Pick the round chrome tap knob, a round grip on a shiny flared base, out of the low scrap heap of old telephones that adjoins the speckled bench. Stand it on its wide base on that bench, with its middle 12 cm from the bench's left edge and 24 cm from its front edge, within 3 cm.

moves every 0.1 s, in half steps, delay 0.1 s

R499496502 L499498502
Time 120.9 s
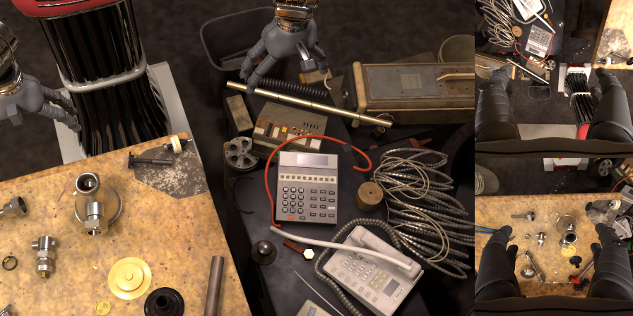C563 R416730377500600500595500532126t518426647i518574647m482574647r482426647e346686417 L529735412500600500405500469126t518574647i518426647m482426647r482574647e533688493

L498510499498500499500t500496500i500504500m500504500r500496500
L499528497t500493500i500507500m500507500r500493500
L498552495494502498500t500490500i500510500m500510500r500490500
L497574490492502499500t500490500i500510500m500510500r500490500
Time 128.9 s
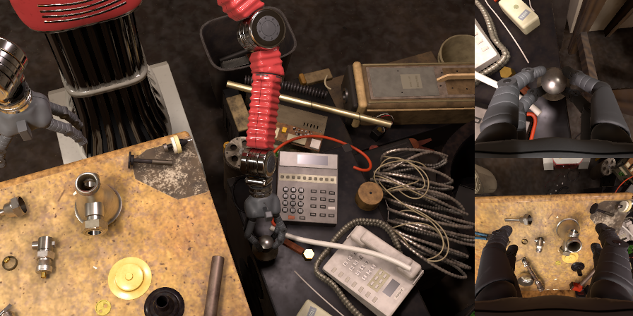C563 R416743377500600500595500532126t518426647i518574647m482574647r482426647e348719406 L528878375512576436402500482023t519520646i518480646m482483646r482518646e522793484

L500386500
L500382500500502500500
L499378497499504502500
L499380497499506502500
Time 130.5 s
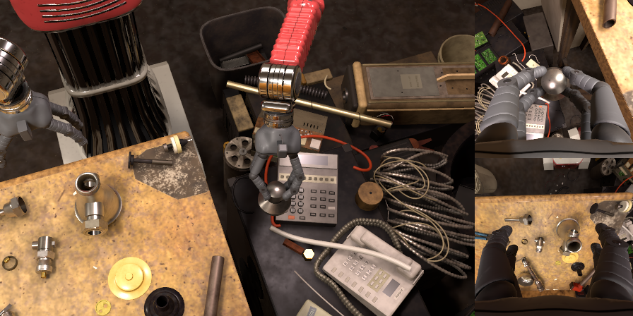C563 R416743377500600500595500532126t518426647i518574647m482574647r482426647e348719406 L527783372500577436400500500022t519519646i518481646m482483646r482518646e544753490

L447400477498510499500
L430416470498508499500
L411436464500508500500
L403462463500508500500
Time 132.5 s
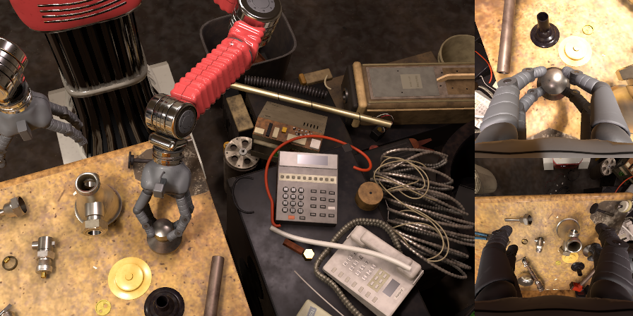C563 R416743377500600500595500532126t518426647i518574647m482574647r482426647e348719406 L470779349490576436401500515022t519519646i518481646m482483646r482518646e516748457

L500492504
hold
hold
L499496502
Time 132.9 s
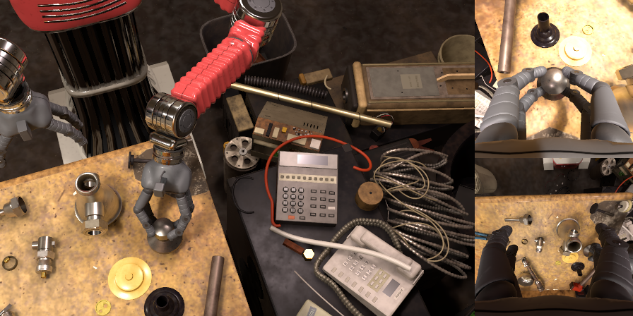C563 R416743377500600500595500532126t518426647i518574647m482574647r482426647e348719406 L471779349490576436401500515022t519519646i518481646m482483646r482518646e516748457

hold
L499498502503500499500
L498500499507500499500
L497502497511500500500
L497506497512500498500
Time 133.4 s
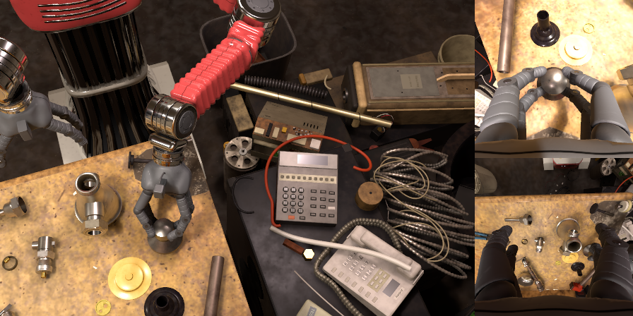C563 R416743377500600500595500532126t518426647i518574647m482574647r482426647e348719406 L471779349491578438401500515022t519519646i518481646m482483646r482518646e515748456

L499506497510500497500
L500506500
L499506502
L500508504
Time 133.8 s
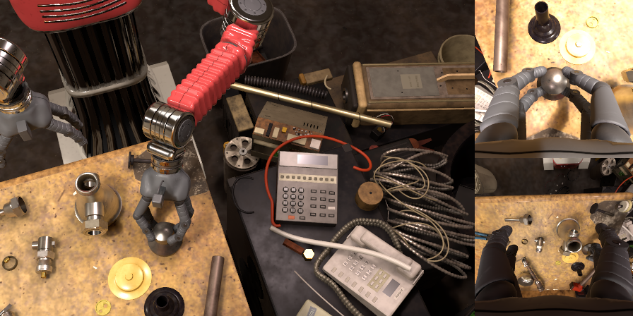C563 R416743377500600500595500532126t518426647i518574647m482574647r482426647e348719406 L470782348491582443401500515022t519519646i518481646m482483646r482518646e512747454

L501508503
L499494502
Li501519493m501517493r501482493
Li501519493m501518493r501482493
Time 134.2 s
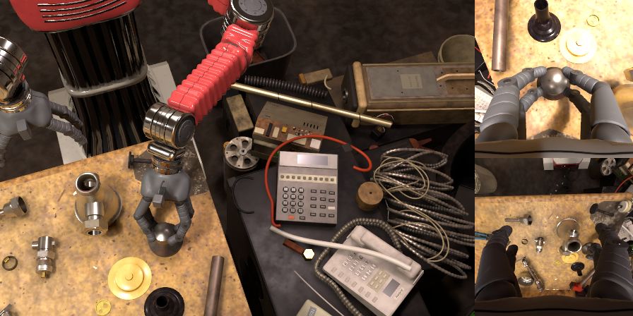C563 R416742377500600500595500532126t518426647i518574647m482574647r482426647e348719406 L471783348491582443401500515022t519519646i518481646m482483646r482518646e512748454

hold
hold
hold
Lt499487495i501518493m501517493r501483493
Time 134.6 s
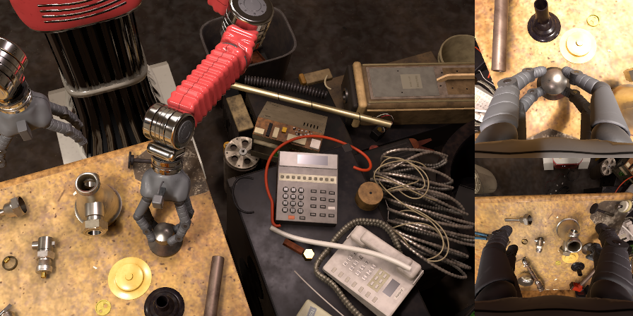C563 R416743377500600500595500532126t518426647i518574647m482574647r482426647e348719406 L470783348491582443401500515022t519519646i518481646m482482646r482518646e512748454

L499496502t500494498i501509497m501508497r501492497
Lt501500500i500500501m500500501r500500501
Lt500501500i500499500m500499500r500501500
Lr500501500
Lt499501499i500500499m500499499r500501499
Lt500501500i500499500m500498500r500502500
Lt500505500i500495500m500494500r500506500
Lt500509500i500491500m500489500r500511500
Lt500507500
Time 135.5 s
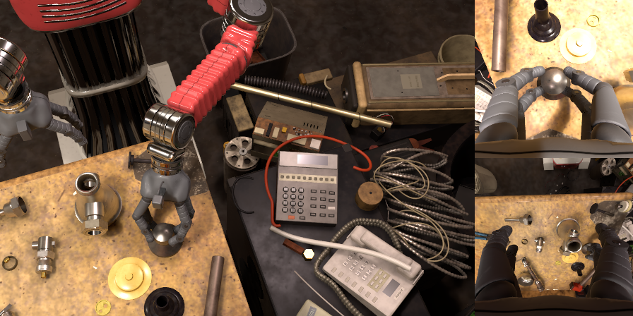C563 R416743377500600500595500532126t518426647i518574647m482574647r482426647e348719406 L470783348491582443401500515029t519523646i518477646m482479646r482521646e512748454

Lt500503500i500496500m500495500r500505500
Lr500501500
Lt500501500i500499500m500499500r500501500
L501488509t500505500i500496500m500496500r500504500
L503474519t500508500i500492500m500492500r500508500
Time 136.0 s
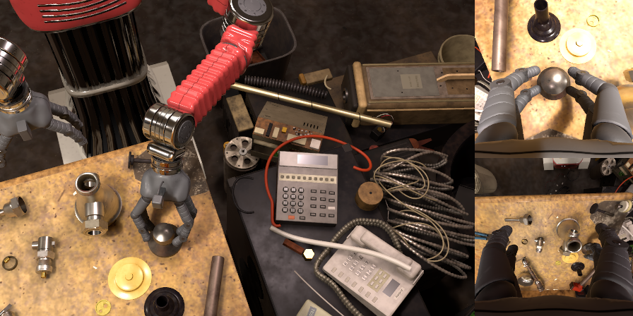C563 R416743377500600500595500532126t518426647i518574647m482574647r482426647e348719406 L470783348491582443401500515043t519529646i518470646m482470646r482530646e512747454

L504454532t500510500i500490500m500489500r500510500
L503436540t500511500i500488500m500488500r500512500
L504418543t500511500i500488500m500488500r500512500
L505408541t500511500i500488500m500488500r500512500
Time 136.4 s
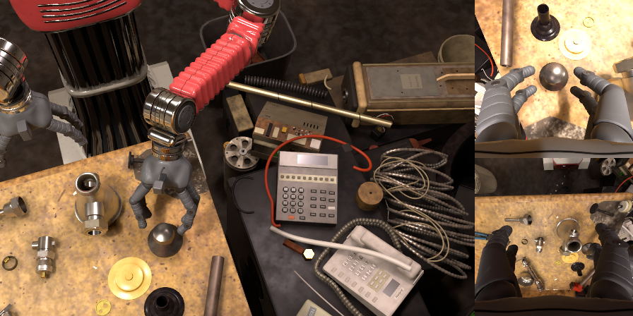C563 R416743377500600500595500532126t518426647i518574647m482574647r482426647e348719406 L471775353491582443401500515063t519540646i518461647m482460646r482539646e516744457

L504410534t500511500i500488500m500488500r500512500
L504416527t500511500i500488500m500488500r500512500
L503432520t500512500i500488500m500489500r500512500
L500448515t500511500i500488500m500489500r500511500
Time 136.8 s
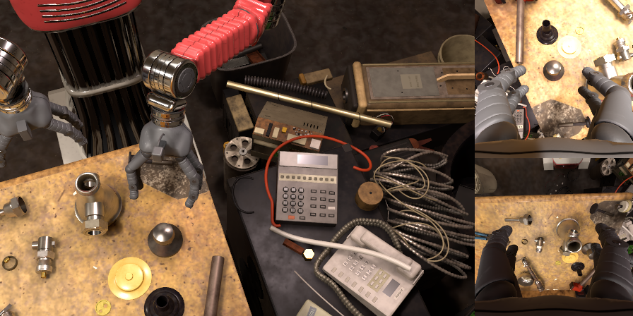C563 R416743377500600500595500532126t518426647i518574647m482574647r482426647e348719406 L472757360491581443401500515092t519554646i518446647m482446647r482554647e519736459

L500464511t500512500i500489500m500489500r500511500
Lt500512500i500489500m500488500r500511500
L499494502i500491500m500490500r500509500
Lt500505500
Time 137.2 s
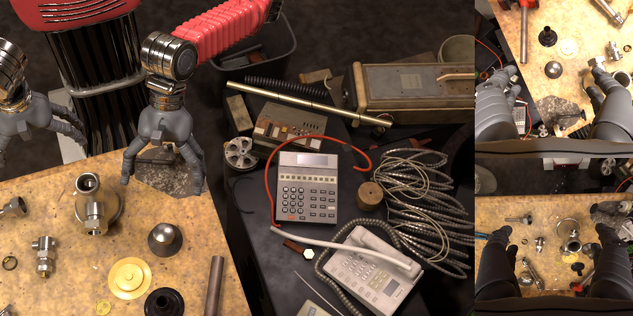C563 R416743377500600500595500532126t518426647i518574647m482574647r482426647e348719406 L473750362491582443401500515122t519570647i518431647m482431647r482568647e519732460

Lt500501500r500502500
hold
hold
L499498502
